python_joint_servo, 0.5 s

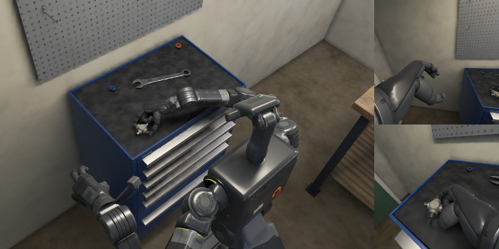R joints 69 24 -62 107 55 -60 76, 472 96 20, -17 66 -73, 97 25 0, 41, tips 14 12 124, 15 92 126, 6 44 65, -10 41 58, -21 40 53. L joints 112 120 -49 120 112 -73 41, 260 451 284, 53 -43 -73, -83 -41 -37, 52, tips 15 -14 124, 24 -80 125, 6 -81 125, -10 -40 67, -22 -39 60. Torso joints 253. Base. Camera -267 703 1248, 41 -48 -78, -68 -73 10
right.servo_j([1.199, 0.412, -1.085, 1.876, 0.956, -1.051, 1.326])
right.gripper.move(0.041)
right.move_thumb(0.014, 0.012, 0.124)
right.move_index(0.015, 0.092, 0.126)
right.move_middle(0.006, 0.044, 0.065)
right.move_ring(-0.010, 0.041, 0.058)
right.move_little(-0.021, 0.040, 0.053)
left.servo_j([1.950, 2.091, -0.864, 2.098, 1.963, -1.269, 0.717])
left.gripper.move(0.052)
left.move_thumb(0.015, -0.014, 0.124)
left.move_index(0.024, -0.080, 0.125)
left.move_middle(0.006, -0.081, 0.125)
left.move_ring(-0.010, -0.040, 0.067)
left.move_little(-0.022, -0.039, 0.060)
torso.move(0.253)
base.move(0.000, 0.000, 0.000)

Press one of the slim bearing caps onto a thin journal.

right.servo_j([1.372, 0.368, -1.070, 1.786, 1.072, -1.148, 1.153])
right.gripper.move(0.026)
right.move_thumb(0.017, 0.031, 0.122)
right.move_index(0.016, 0.073, 0.126)
right.move_middle(0.006, 0.045, 0.062)
right.move_ring(-0.011, 0.042, 0.056)
right.move_little(-0.021, 0.041, 0.051)
left.servo_j([1.966, 1.993, -0.881, 2.086, 2.017, -1.282, 0.497])
left.move_thumb(0.015, -0.013, 0.124)
left.move_little(-0.021, -0.039, 0.060)
